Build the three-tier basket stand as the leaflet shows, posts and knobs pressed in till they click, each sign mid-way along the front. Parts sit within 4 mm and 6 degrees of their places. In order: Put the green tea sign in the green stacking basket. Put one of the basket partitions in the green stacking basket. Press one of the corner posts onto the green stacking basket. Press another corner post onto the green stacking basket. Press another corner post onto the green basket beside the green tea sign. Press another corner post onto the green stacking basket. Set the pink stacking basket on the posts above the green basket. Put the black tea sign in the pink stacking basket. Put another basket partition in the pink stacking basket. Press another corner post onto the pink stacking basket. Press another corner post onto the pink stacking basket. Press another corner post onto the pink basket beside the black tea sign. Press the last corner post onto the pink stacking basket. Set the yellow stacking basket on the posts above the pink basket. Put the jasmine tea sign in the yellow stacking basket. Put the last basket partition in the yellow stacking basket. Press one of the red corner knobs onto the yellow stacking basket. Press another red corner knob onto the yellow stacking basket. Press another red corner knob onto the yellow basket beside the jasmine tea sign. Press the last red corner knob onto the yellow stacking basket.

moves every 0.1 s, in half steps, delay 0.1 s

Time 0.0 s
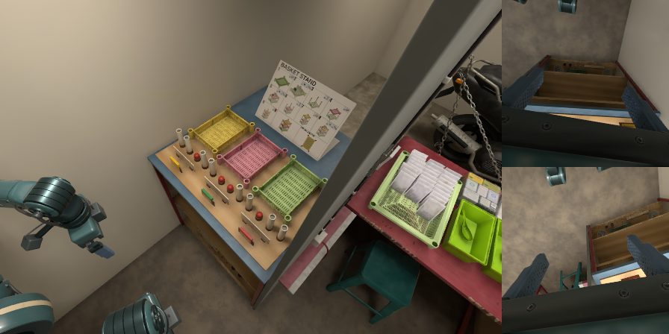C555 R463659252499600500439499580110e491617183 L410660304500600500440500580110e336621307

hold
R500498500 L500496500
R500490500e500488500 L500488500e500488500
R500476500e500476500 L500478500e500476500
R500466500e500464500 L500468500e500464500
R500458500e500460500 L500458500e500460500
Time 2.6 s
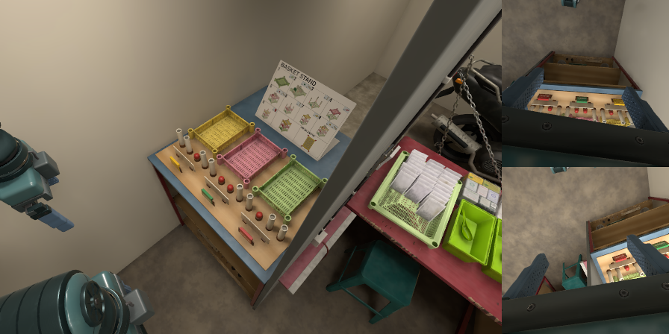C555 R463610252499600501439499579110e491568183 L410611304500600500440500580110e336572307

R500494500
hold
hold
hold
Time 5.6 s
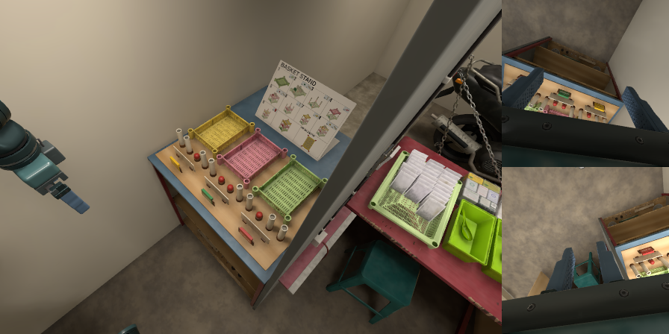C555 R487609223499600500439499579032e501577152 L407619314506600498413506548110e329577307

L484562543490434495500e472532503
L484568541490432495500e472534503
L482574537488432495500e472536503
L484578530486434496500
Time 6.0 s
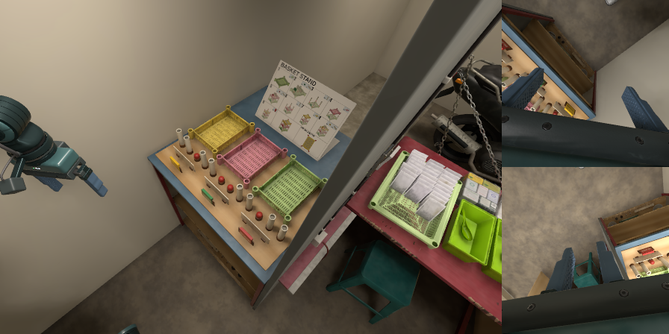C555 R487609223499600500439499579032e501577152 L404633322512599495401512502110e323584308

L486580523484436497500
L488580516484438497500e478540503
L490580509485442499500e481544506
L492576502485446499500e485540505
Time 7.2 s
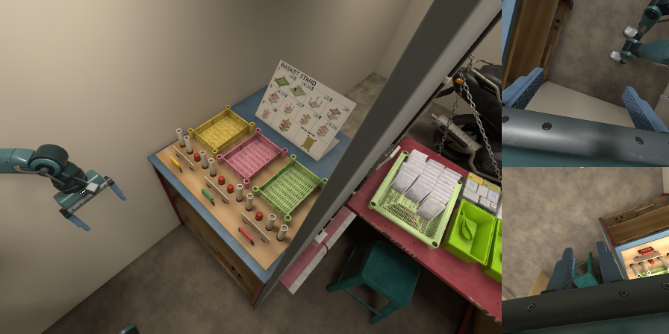C555 R487609223499600500439499579032e501577152 L400672324524596484443501418110e317602311

hold
L500500500
hold
hold
B503500500
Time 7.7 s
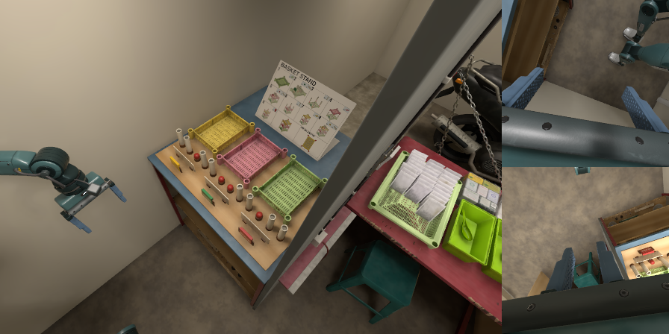C555 R487609223499600500439499579032e501577152 L400672324524596484444500417110e317602311

B510499500
B521498500
B534496500
B545495499
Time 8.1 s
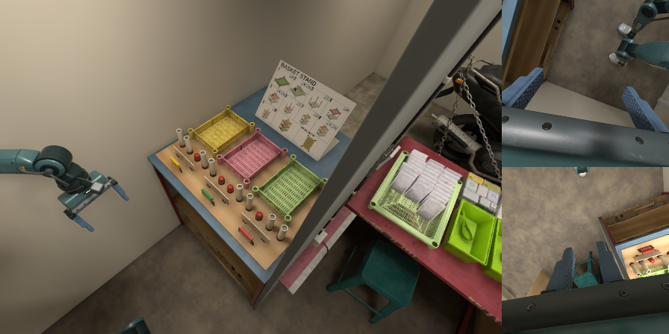C555 R491608225500600500439499579032e508577156 L404672327525596484444500417110e323602315

B553494499
B560494499
B565494499
B569493499
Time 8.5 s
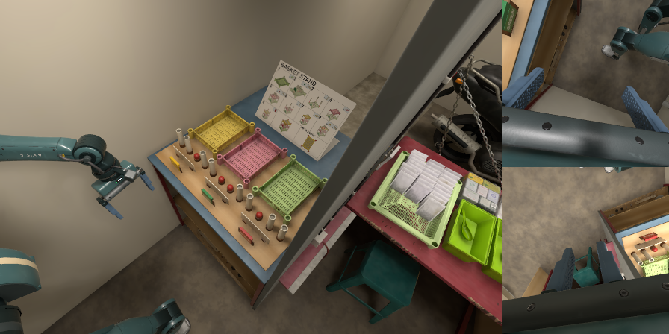C555 R511609237499600500439499580032e528577168 L424672338524596484444500417110e344602328

B569493499
B568493500
B565493500
B559494499
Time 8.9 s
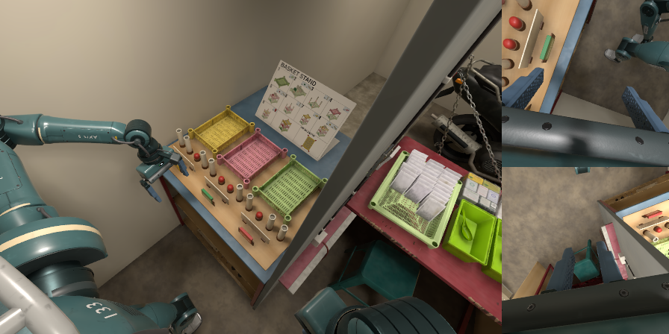C555 R536609252499600500440499580032e553577183 L449672353524596484444500417110e369602342

B552495499
B543496499
B533496500
B522497500
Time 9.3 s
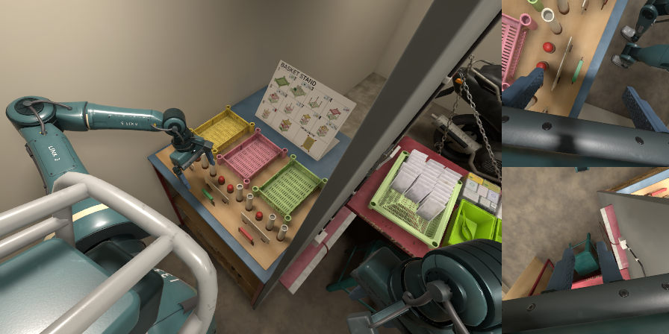C555 R554609263499600500440499580032e569577192 L467673364524596483443500418110e386602352

B510499500
hold
hold
hold
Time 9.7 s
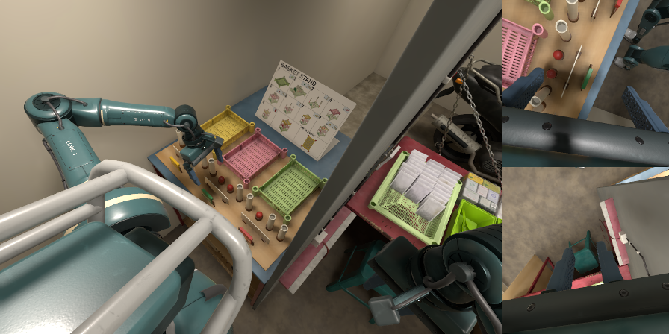C555 R557609264499600500440499580032e571577194 L470672366524596483443500418110e388602354

hold
hold
hold
hold
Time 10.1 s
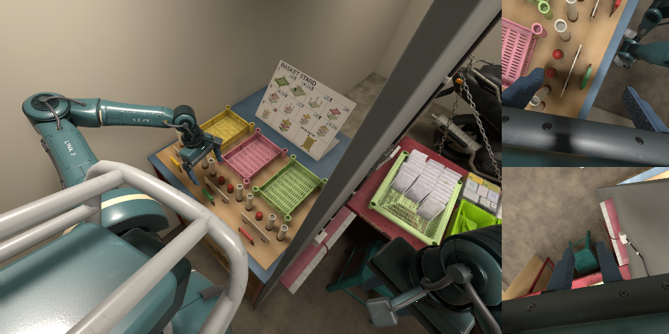C555 R557609264499600500440499580032e571577194 L470672366524596483443500418110e388602354

L489480499501502496460
L475466500503504491460
L454486494507506481460
L441524485507510475460
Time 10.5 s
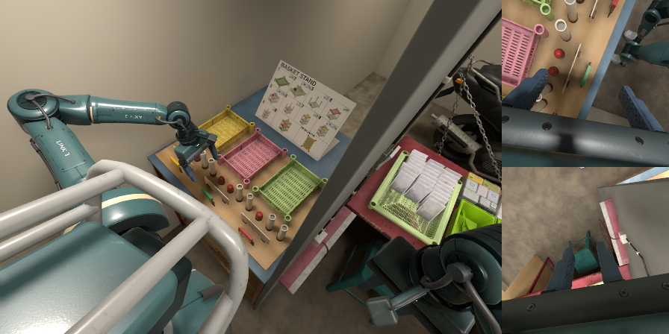C555 R558609264499600500440499580032e571577194 L466669366530594485441506419090e383594346

L439556486508512472460
L448576487507512475460
L474590491501512489460
L503596497497512503500
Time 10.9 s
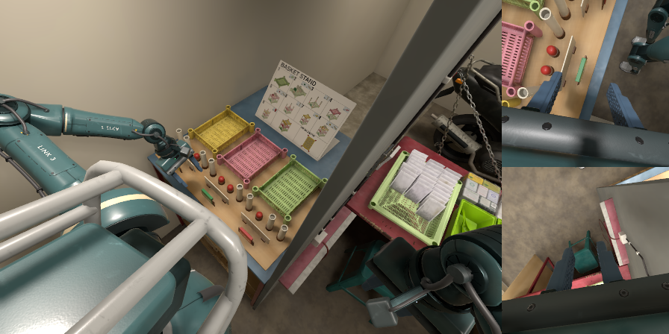C555 R557609264499600500440499580032e571577194 L455683363543589486437519425054e378593339

L531596505493510517500
L547590510491508526500
L547586508491506526500
L538582507494502521500
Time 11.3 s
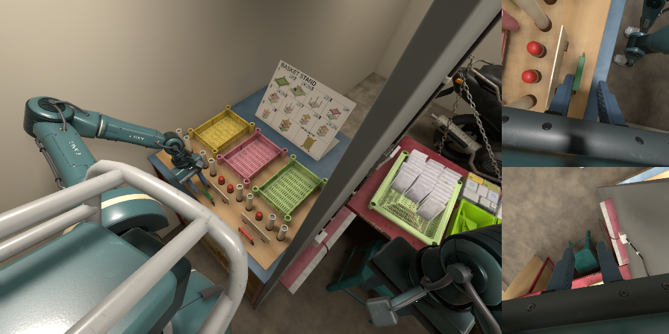C555 R558609264499600500440499580032e571577194 L463703364529593477430504429032e389609356

L520572504497500511500
L509558501
L500532500
hold
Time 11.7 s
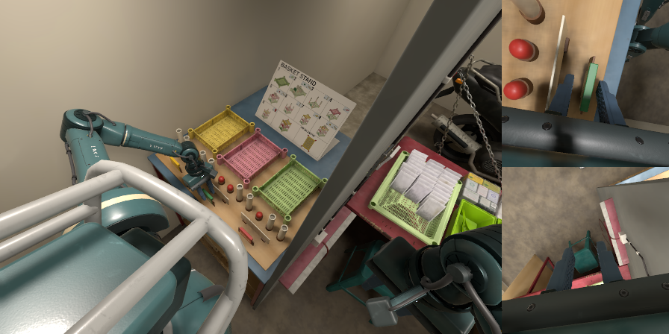C555 R557609264499600500440499580032e571577194 L466715365524594476430500429032e394620360

hold
L500500500
L500500500500500500468
L499500498
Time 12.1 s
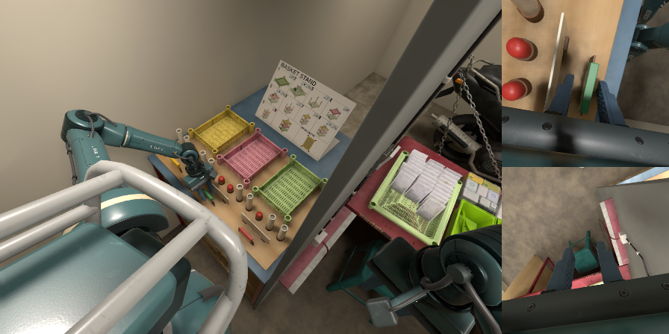C555 R558609264499600500440499580032e571577194 L466715365524594476430500429031e394620360

L496500495
hold
hold
hold
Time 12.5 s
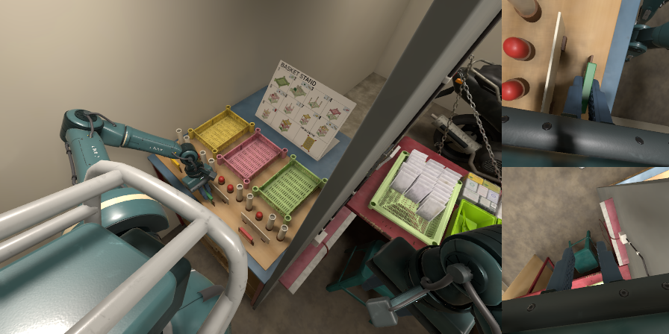C555 R558609264499600500440499580032e571577194 L465715364524594476430500429009e393619360

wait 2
L500494500
L500472500
L500444500
L506420500
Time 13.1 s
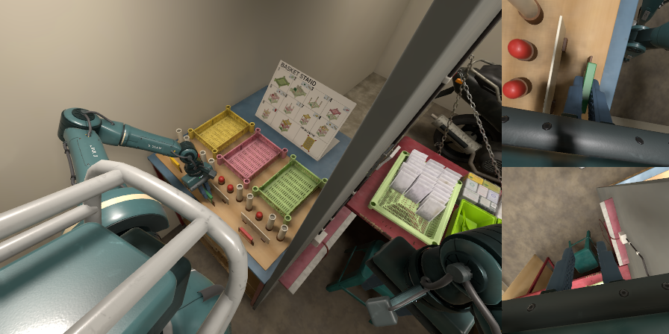C555 R558609264499600500440499580032e571577194 L465709364524594476430500429009e392616359

L520408498500502500500
L544412494
L569426493
L587448491
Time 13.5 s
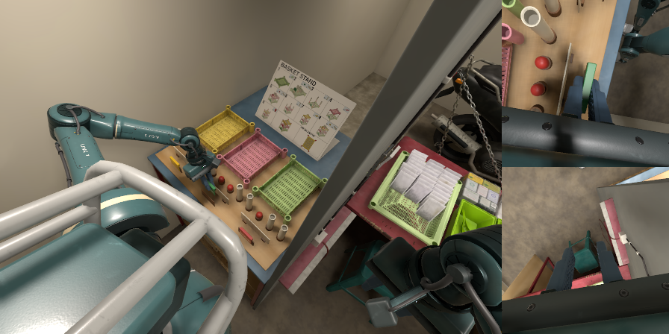C555 R557609264499600500440499580032e571577194 L474691363524594476430500429009e392615359

L599464489
L606478489e579578538
L608488489
L610496488
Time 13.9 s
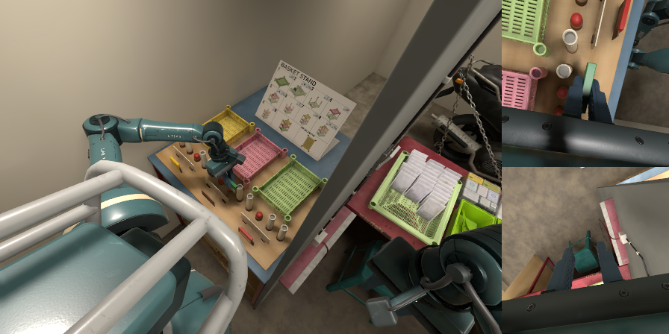C555 R557609264499600500440499580032e571577194 L495686361524594475430500429009e408631367

L608504489
L608512489
L606520489
L596536490
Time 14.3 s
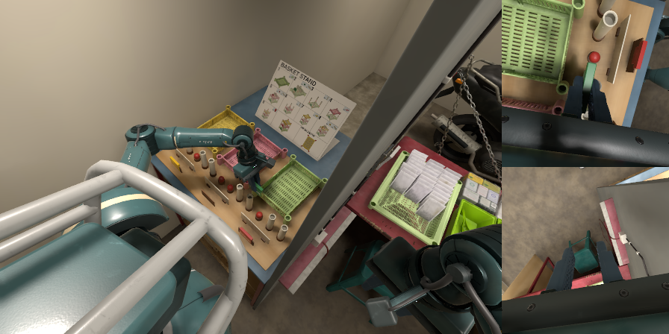C555 R558609264499600500440499580032e571577194 L518688359524594475430499429009e430642369

L579550491
L547558495
L520554498
L504536501
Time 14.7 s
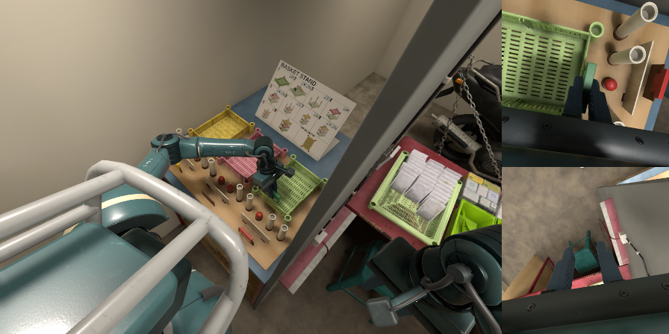C555 R558609264499600500440499580032e571577194 L529699358524594476430499429009e441648367

hold
hold
hold
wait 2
L500504500
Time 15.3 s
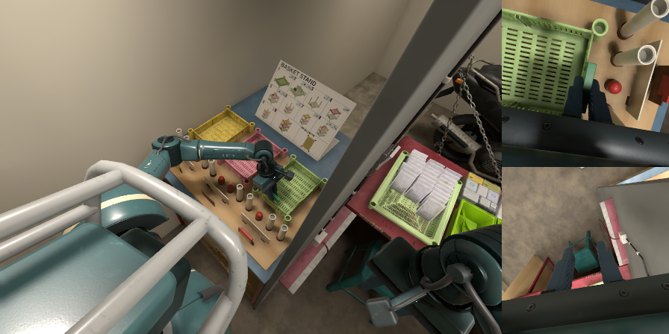C555 R557609264499600500440499580032e571577194 L529701358524594476430500429009e441649367

L499510498
L499512498
L500512500
L500512500
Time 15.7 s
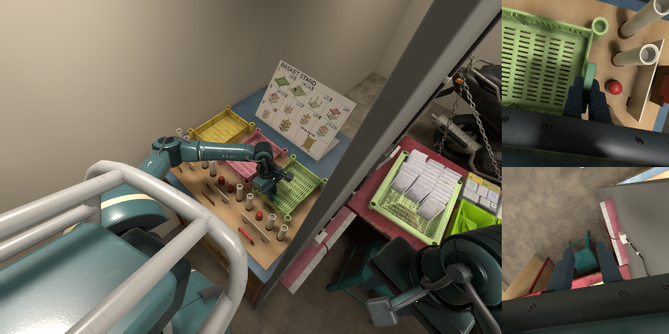C555 R558609264499600500440499580032e571577194 L529703358524594476430500429009e441650367

L502512499
L503512501
L504510505
L503510503
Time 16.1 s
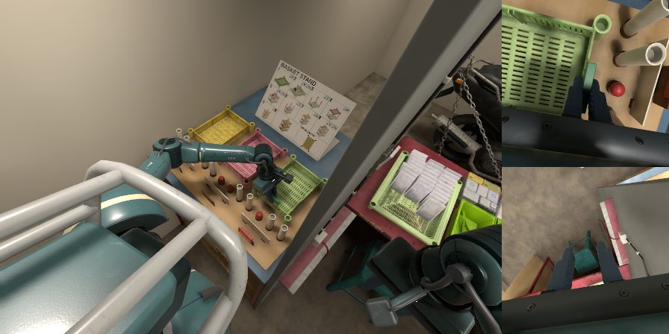C555 R558609264499600500440499580032e571577194 L529706358524594476430500429009e442651366

L503510501
L500512500
L500512500
L500512500
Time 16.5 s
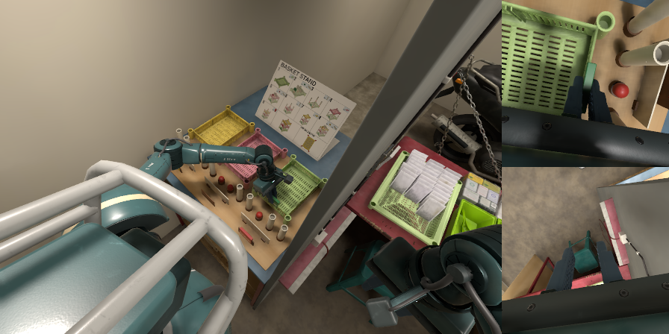C555 R557609264499600500440499580032e571577194 L530708358524594476429500429009e442651366

L500512500
L500512500
L500512500
L500512500
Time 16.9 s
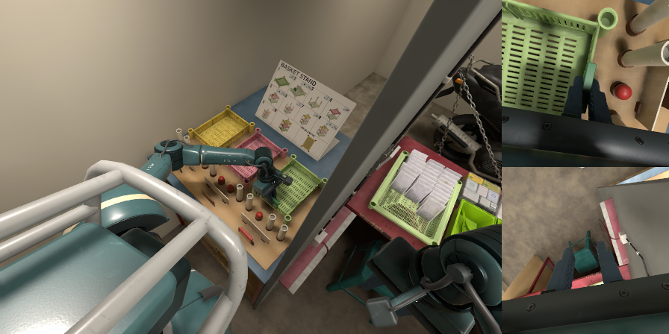C555 R558609264499600500440499580032e571577194 L530710358524594476430500429009e442652365

L500508500
hold
hold
L500502500500500500523
hold
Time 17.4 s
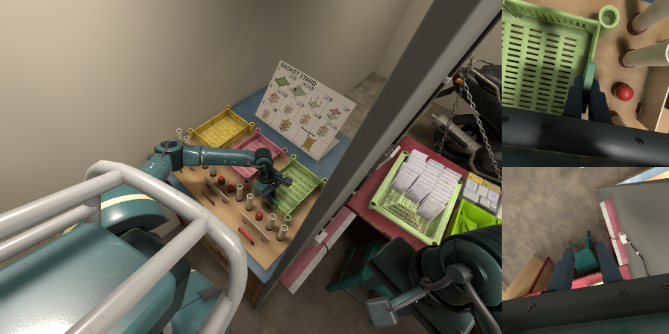C555 R557609264499600500440499580032e571577194 L530711358524594476429500429009e442653365

L500502500
hold
hold
hold
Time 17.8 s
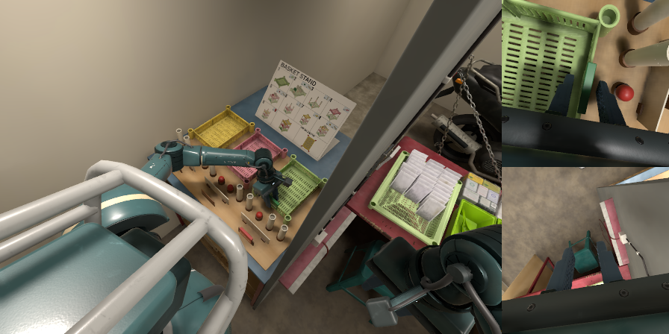C555 R557609264499600500440499580032e571577194 L530711358524594476429500429032e442653365

L500488500
L500464500
L492442494503500501500
L476430483503500503500
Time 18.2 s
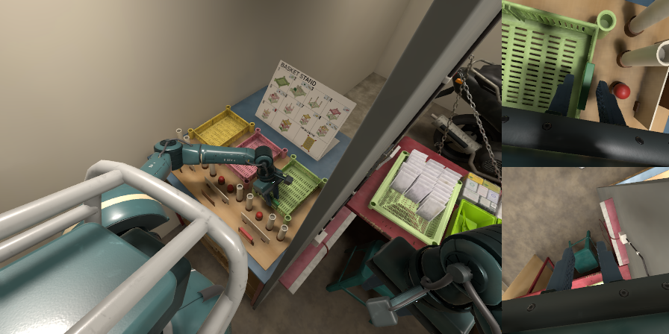C555 R558609264499600500440499580032e571577194 L529705358524594476430500429032e441650366

L464430465503500503500
L454446443504500505500
L452466423504500507500
L454486414506500506500
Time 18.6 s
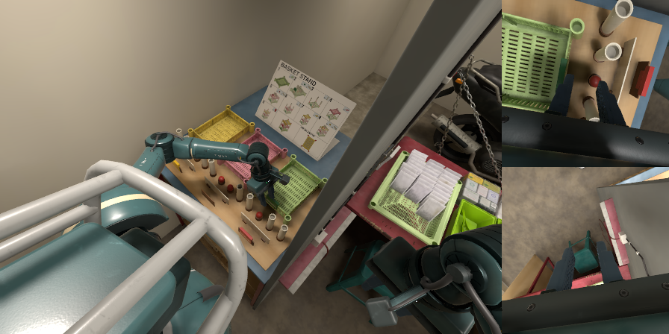C555 R557609264499600500440499580032e571577194 L521693347521596480430500429032e435646368

L462514415506500506500
L476548426504500505500
L492572442501500504500
L505584463
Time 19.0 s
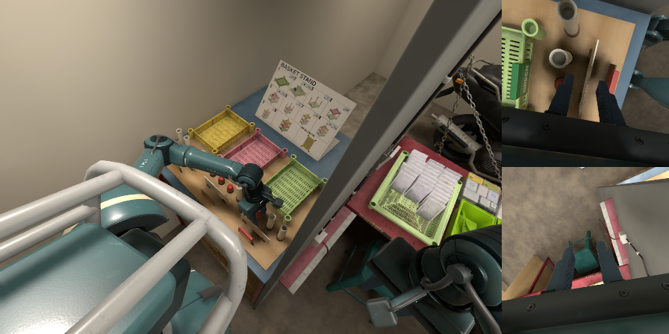C555 R557609264499600500440499580032e571577194 L516701332518597483430500429032e436651366

L507580481
L504568494
L502546499
L500522500
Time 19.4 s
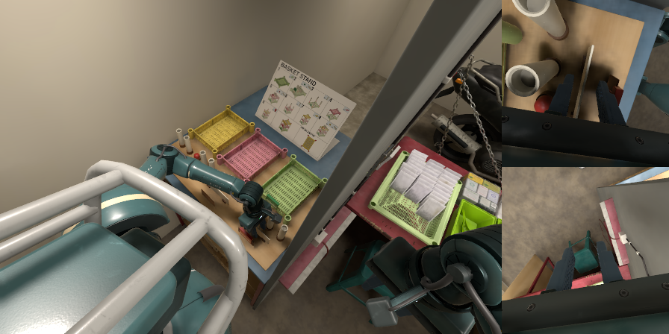C555 R557609264499600500440499580032e571577194 L517715329517597483430500429032e437656363

L500506500
hold
hold
L503500501500500500468
L503500503
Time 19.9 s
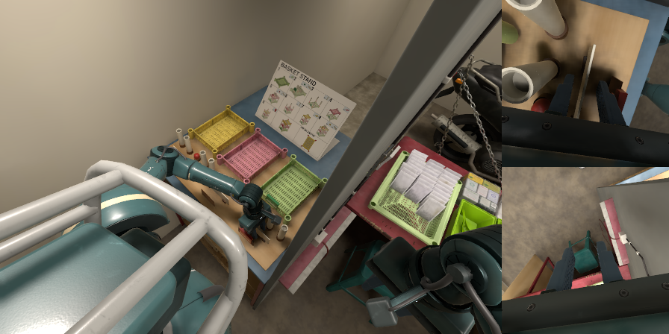C555 R557609264499600500440499580032e571577194 L517716329517597483430500429032e437657363

L503498503
hold
hold
hold
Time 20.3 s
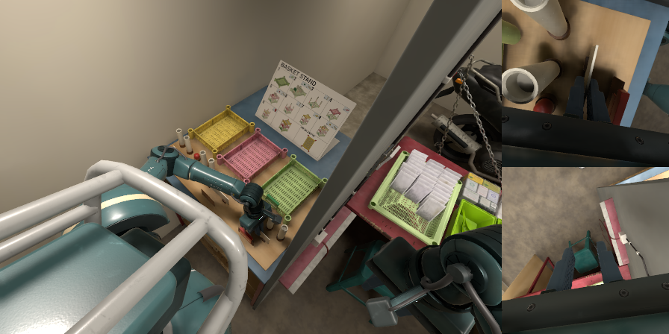C555 R558609264499600500440499580032e571577194 L517716330517597483430500429002e437657363

hold
L500496500
L499472503
L497444505
L494418513
